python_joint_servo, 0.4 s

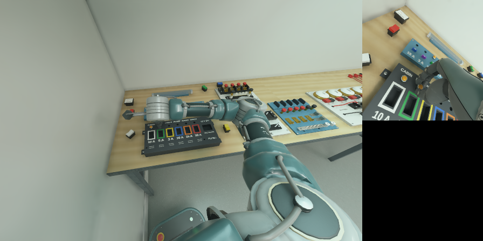R joints 68 43 -73 122 39 -98 85, 508 -93 59, 0 0 -100, 97 -25 0, 7, tips 15 34 125, 24 56 125, 6 58 126, -10 42 56, -22 42 51. Torso joints 597. Base. Camera 124 -35 515, 60 -27 -75, -41 -91 0
arm.servo_j([1.184, 0.743, -1.271, 2.135, 0.688, -1.719, 1.477])
arm.gripper.move(0.007)
arm.move_thumb(0.015, 0.034, 0.125)
arm.move_index(0.024, 0.056, 0.125)
arm.move_middle(0.006, 0.058, 0.126)
arm.move_ring(-0.010, 0.042, 0.056)
arm.move_little(-0.022, 0.042, 0.051)
torso.move(0.597)
base.move(0.000, 0.000, 0.000)

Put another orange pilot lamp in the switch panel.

arm.servo_j([1.172, 0.745, -1.278, 2.133, 0.673, -1.707, 1.479])
arm.gripper.move(0.000)
arm.move_thumb(0.016, 0.050, 0.120)
arm.move_index(0.023, 0.049, 0.123)
arm.move_middle(0.006, 0.049, 0.122)
arm.move_ring(-0.010, 0.043, 0.056)
